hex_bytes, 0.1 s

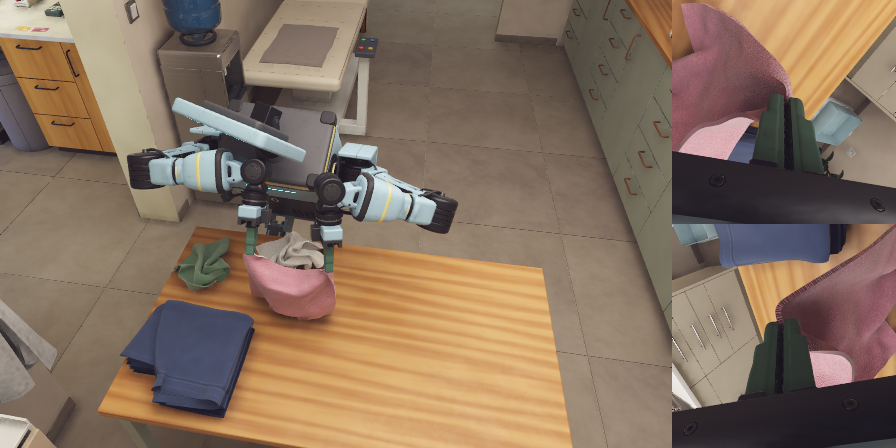R -227 950 890, -10 81 -57, 14 58 80, 2. L -22 960 840, -2 91 -42, 20 -40 -89, 3. Base. Camera 2033, 0 69 72, 100 0 0

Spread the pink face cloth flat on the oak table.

7FF7B17CB7F37DE7FDFFF7FF83D7917A97E68A1FFF800800800
